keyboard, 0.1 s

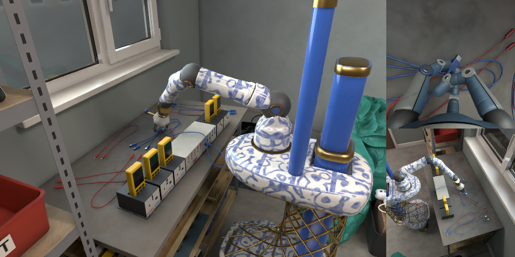R -223 724 1363, -27 87 42, 72 -11 69, 14, tips 0 -6 146, -18 -10 95, -5 17 147. Base. Camera 1501, -2 47 88, 100 4 0

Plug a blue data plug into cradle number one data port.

> r10 z2
